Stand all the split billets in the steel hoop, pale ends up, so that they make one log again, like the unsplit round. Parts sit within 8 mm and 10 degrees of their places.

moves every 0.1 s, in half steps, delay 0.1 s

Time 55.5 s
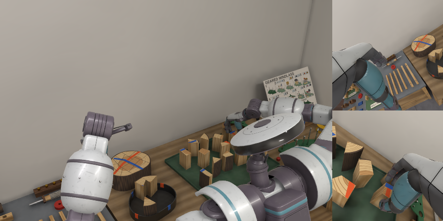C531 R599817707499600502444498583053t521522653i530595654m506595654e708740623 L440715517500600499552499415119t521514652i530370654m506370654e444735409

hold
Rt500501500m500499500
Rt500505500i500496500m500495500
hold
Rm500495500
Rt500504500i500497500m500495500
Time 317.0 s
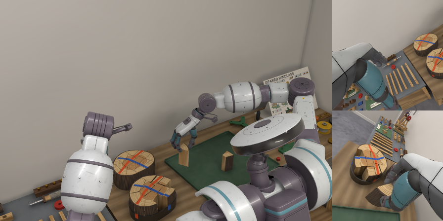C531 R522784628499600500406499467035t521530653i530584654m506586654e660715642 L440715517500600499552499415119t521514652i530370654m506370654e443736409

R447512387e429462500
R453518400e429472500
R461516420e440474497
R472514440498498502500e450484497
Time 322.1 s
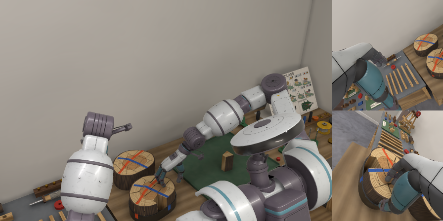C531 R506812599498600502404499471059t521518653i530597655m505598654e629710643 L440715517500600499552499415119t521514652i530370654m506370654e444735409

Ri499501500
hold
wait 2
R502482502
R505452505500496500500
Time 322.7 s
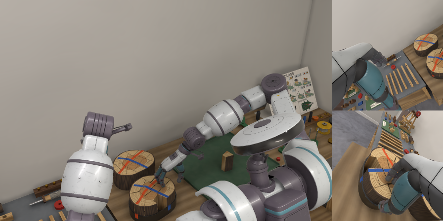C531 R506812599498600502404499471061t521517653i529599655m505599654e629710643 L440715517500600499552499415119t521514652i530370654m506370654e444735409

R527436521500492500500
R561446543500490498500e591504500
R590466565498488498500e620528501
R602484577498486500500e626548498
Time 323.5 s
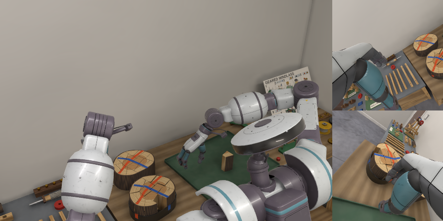C531 R536799621498600501410498456061t521517653i529599655m505599654e666719641 L440715517500600499552499415119t521514652i530370654m506370654e444735408

R604504577498486498500e590540473
R604500579498486498500e581530470
R606504580498486498500e570526470
R604506579500486498500e562524470
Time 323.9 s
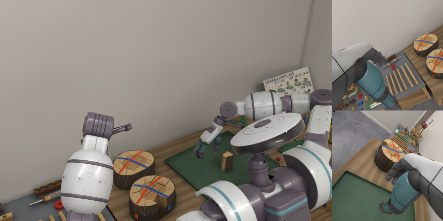C531 R557799637497600500415498448061t521517653i529599655m505599654e686727635 L440715517500600499552499415119t521514652i530370654m506370654e444735408

R600512575499488496500e554524473
R591514569499490496500e543520477
R577514558501490496500e527514485
R561516545500492498500e518510489
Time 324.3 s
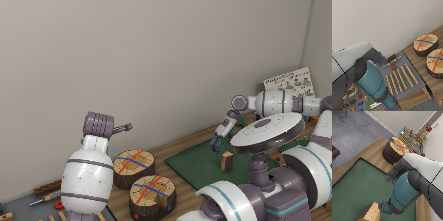C531 R577801652498600499419497441061t521517653i529599655m505599654e698732630 L440715517500600499552499415119t521514652i530370654m506370654e444735408

R539512531500494498500
R518504515
hold
hold
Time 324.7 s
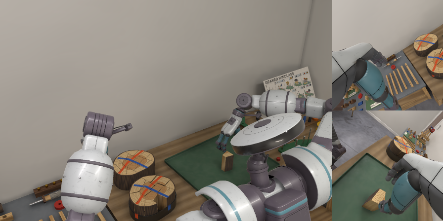C531 R584803657498600499422498438061t521517653i529599655m505599654e701734628 L440715517500600499552499415119t521514652i530370654m506370654e444735409

hold
R500522500
R502544500
R502556500
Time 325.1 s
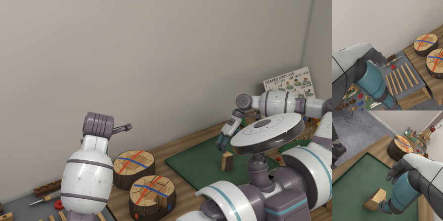C531 R584805657499600499422498438061t521517653i529599655m505599654e701734628 L440715517500600499552499415119t521514652i530370654m506370654e444735409

R500550500
R500542500
R500532498e495502503
R500516500e498498502
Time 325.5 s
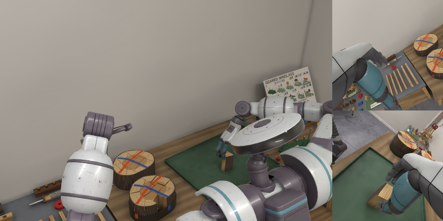C531 R584815657499600499422498438061t521517653i529599655m505599654e700738629 L440715517500600499552499415119t521514652i530370654m506370654e444735409

R500504500
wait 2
Rt500502500i500498500m501498500
Rt500505500i500495500m501495500
hold
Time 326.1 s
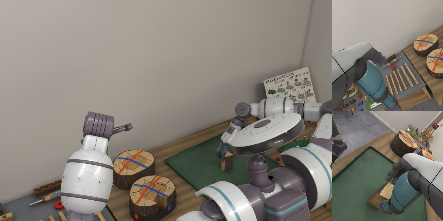C531 R584817657499600499422498438061t521518653i529599655m505599654e700737629 L440715517500600499552499415119t521514652i530370654m506370654e443736409

Rt500505500i500495500m500495500
Rt500504500i500494500m500495500
Ri500494500m500495500
Rt500503500i500494500m500495500
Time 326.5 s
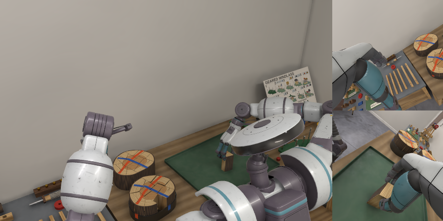C531 R584817657499600499422498438050t521522653i529593655m506593654e700737629 L440715517500600499552499415119t521514652i530370654m506370654e443736409

Rt500499500i500499500m500495500
Rt500506499i500496499m500499499
R500502500t501513498i500492498m500498499
R500496500t501520496i500489497m500497498
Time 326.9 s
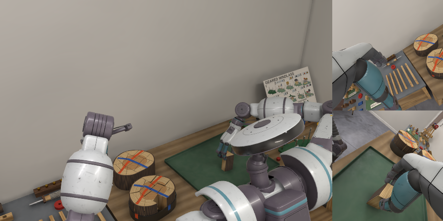C531 R584817657499600499422498438046t521523653i529589655m506588655e700737629 L440715517500600499552499415119t521514652i530370654m506370654e443736409

R500468500t502518497m500495499
R500432500t502518497i500488498m500494499
R500398500e510470492
R497380495e503462494
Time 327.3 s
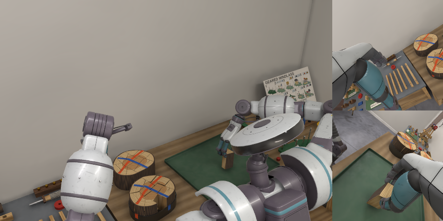C531 R584810657498600499422498438043t521525653i530588654m506589654e701736628 L440715517500600499552499415119t521514652i530370654m506370654e443736409

R479382482498498500500m500494498e492464501
R458404462496496499500e478470510
R431444441494492501500e462476522
R414476424493492503500e450482528
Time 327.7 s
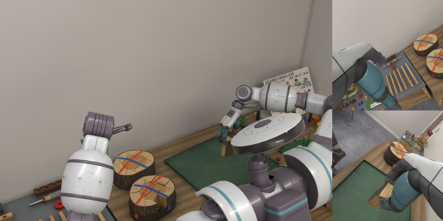C531 R580787653498600498422498437043t521525653i530588655m506589654e699729628 L441715517500600499552499415119t521514652i530370654m506370654e444735409

R405496416493490505500e444488531
R404500412495490505500e437488532
R404502412495490505500e431488532
R404500414495492507500e425488531
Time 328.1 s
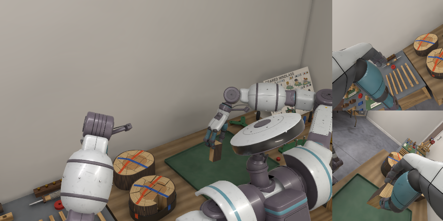C531 R562784636496600494427493432043t521525653i530588655m506589654e687726634 L440716517500600499552499415119t521514652i530370654m506370654e444736409

R404500414493492507500e421490531
R404500414493490507500e415494530
R404500414495490507500e410494527
R404502414495492507500e406496524
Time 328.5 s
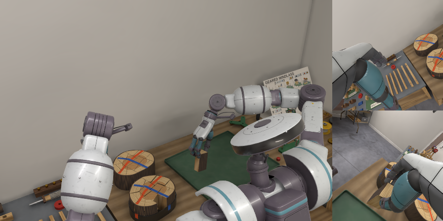C531 R542784618494599490432488428043t521525653i530588655m506588654e670723641 L440715517500600499552499415119t521514652i530370654m506370654e444735409

R404502412495492507500e401498521
R404504412495492507500e395504518
R404506414495490507500e394502514
R405510416495490507500e391508509
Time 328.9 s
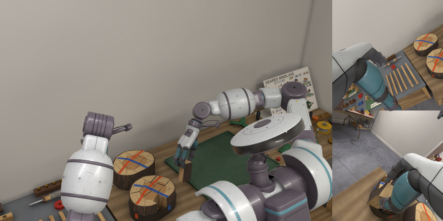C531 R522784600491599486437484424043t521525653i530588655m506588654e649722645 L440716517500600499552499415119t521514652i530370654m506370654e443736409

R412514421495492507500e398510504
R421516429495494507500e407512500
R435514444497496508500
R450514459497496506500
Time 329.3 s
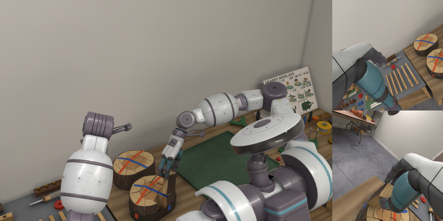C531 R505786585489598483442480421043t521525653i530588655m506588654e628723646 L440715517500600499552499415119t521514652i530370654m506370654e444735409

R473508479
R491504492
hold
hold
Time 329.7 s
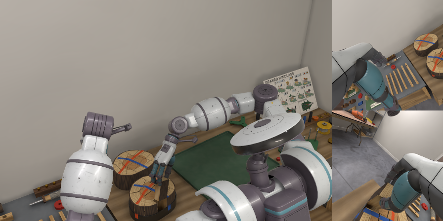C531 R496789577487597481445477420043t521525653i530588655m506588654e620725645 L440716517500600499552499415119t521514652i530370654m506370654e444735408

R500508500502502502500
R496516497
R498518498500502500500
R500512500
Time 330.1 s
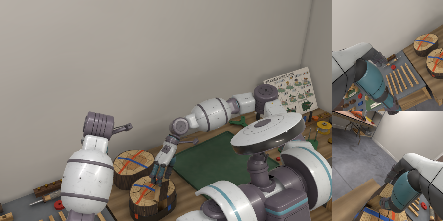C531 R496790577486597482444477420043t521525653i530588655m506588654e620726646 L440715517500600499552499415119t521514652i530370654m506370654e444735408

R505506505
R508502510e508492499
Re504490499
R500498500502500500500
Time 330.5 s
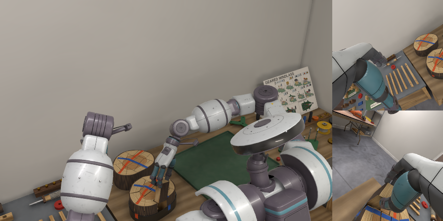C531 R497792578486597481444477421043t521525653i530588655m506588654e621726646 L440715517500600499552499415119t521514652i530370654m506370654e444735408

R495502491507500495500
R490500488514500490500
R487500483517500487500
R487500481517500487500
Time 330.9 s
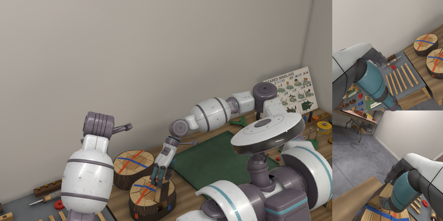C531 R497793577489598486443482420043t521525653i530588655m506588654e617721644 L440715517500600499552499415119t521514652i530370654m506370654e444735408

R489502482516500489500
R489504484516500491500
R492504490511500494500
R495504495
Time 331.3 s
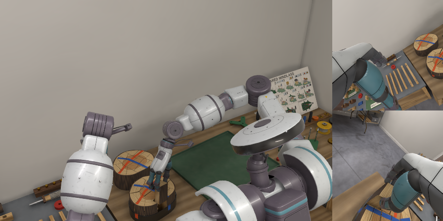C531 R494793574498600497442497419043t522525653i530588655m506588654e608710640 L440715517500600499552499415119t521514652i530370654m506370654e444735408

hold
hold
hold
hold
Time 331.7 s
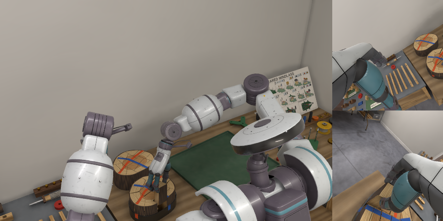C531 R494794574499600499442499419043t522525653i530588655m506588654e606709639 L440715517500600499552499415119t521514652i530370654m506370654e444735408

R496514499500502500500
R496528501e490504498
R495540503
R495542505500502500500
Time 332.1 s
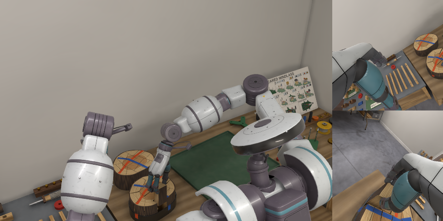C531 R493797574499600499441499419043t522525653i530588655m506588654e605709639 L440715517500600499552499415119t521514652i530370654m506370654e444735409

R495534505
R495522503
R496510501
R498504502
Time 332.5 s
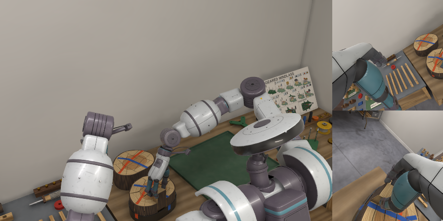C531 R492804575499600499441499420043t522525653i530588655m506588654e603713639 L440715517500600499552499415119t521514652i530370654m506370654e443736409

Rt500518496i500488497
R500500502
hold
hold
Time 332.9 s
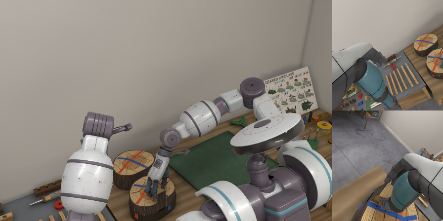C531 R492804575499600499441499420043t521525653i530588655m506588654e603714640 L440715517500600499552499415119t521514652i530370654m506370654e443736409

R500504500
R500510500
R500516500
R500520500e492504499
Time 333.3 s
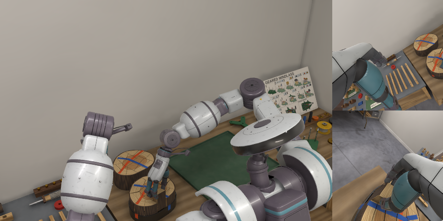C531 R492805575499600499441499420043t521525653i530588655m506588654e602714640 L440715517500600499552499415119t521514652i530370654m506370654e443736409

R500522500
R500524498
R500520498
R500514498
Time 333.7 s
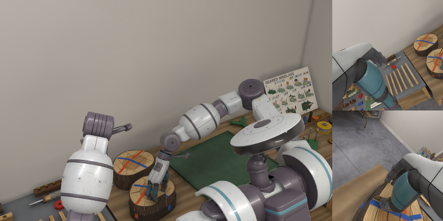C531 R492810575499600499441499420043t521525653i530588655m506588654e601716640 L440715517500600499552499415119t521514652i530370654m506370654e443736409

R500506500
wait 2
Rt501514498i500491498m500496499
Rt500505500i500497500m500499500
Rt500499500i500501500m500501500
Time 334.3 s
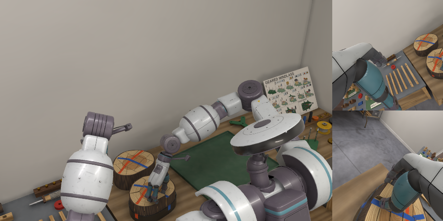C531 R492812575499600499441499420043t521525653i530588655m506589654e601717640 L440715517500600499552499415119t521514652i530370654m506370654e443736409

hold
Ri500501500m500501500
Rt500499500i500501500m500501500
Rt500497500i500504500m500504500
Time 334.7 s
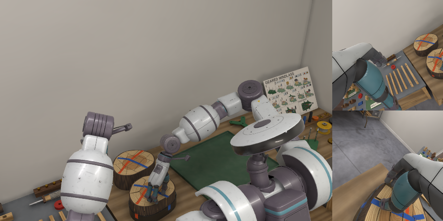C531 R492812575499600499441499420046t521523653i530590655m506590655e601717640 L440715517500600499552499415119t521514652i530370654m506370654e443736409

Rt500494500i500508500m500507500
Rt501492500i500510500m500510500
Rt501491500i500510500m500510500
Rt501494500
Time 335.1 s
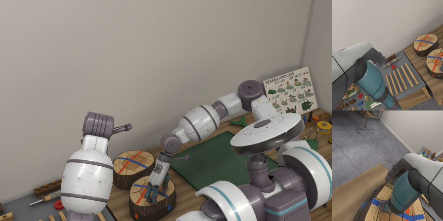C531 R492812575499600500441499420061t521517653i530598655m506598655e601717640 L440715517500600499552499415119t521514652i530370654m506370654e443736409

Rt500497500
hold
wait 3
R500494500
R500468500
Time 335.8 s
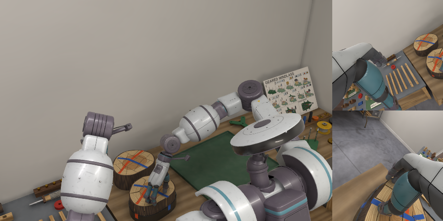C531 R492812575499600500441499420070t521512653i530603655m506603655e601717640 L440715517500600499552499415119t521514652i530370654m506370654e443736409

R499434504e513466494
R496406520e523454494
R493394541e529462497
R489406571e530486503
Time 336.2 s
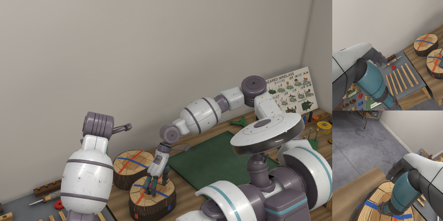C531 R491797577499600500441499420070t521512653i530603655m506603655e604711639 L440716517500600499552499415119t521514652i530370654m506370654e444735409

R483418595e526494505
R482436600e515504505
R482442590500500498500e506500501
R485456571
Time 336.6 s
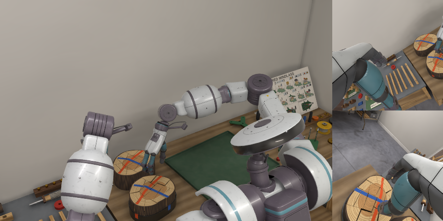C531 R488781596499600499441498419070t521512653i530603655m506603655e609709640 L440715517500600499552499415119t521514652i530370654m506370654e444735408

R489466553
R493478529
hold
hold
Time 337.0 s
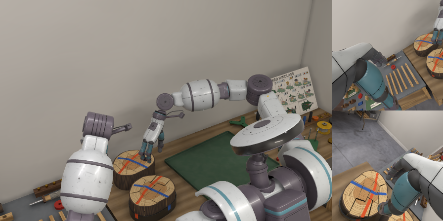C531 R487774605499600499441499419070t521512653i530603655m506603655e609710640 L440715517500600499552499415119t521514652i530370654m506370654e443736409

R500502500
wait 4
R500502500
hold
hold
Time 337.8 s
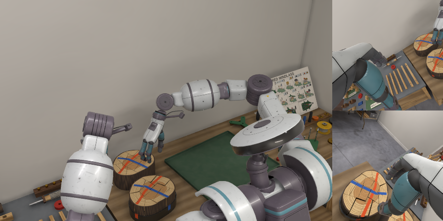C531 R487775605499600500441499420070t521512653i530603655m506603655e609710640 L440715517500600499552499415119t521514652i530370654m506370654e443736409

hold
hold
hold
hold
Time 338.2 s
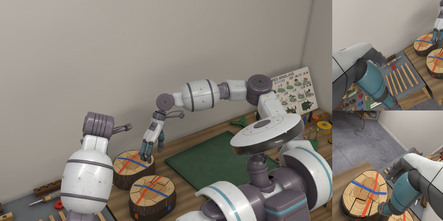C531 R487775605500600500441499420070t521512653i530603655m506603655e609710640 L440715517500600499552499415119t521514652i530370654m506370654e443736409

hold
hold
hold
hold
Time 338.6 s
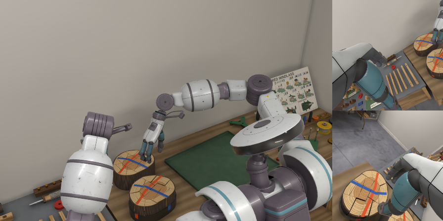C531 R487775605500600500441499420070t521512653i530603655m506603655e609710640 L440715517500600499552499415119t521514652i530370654m506370654e443736409

done
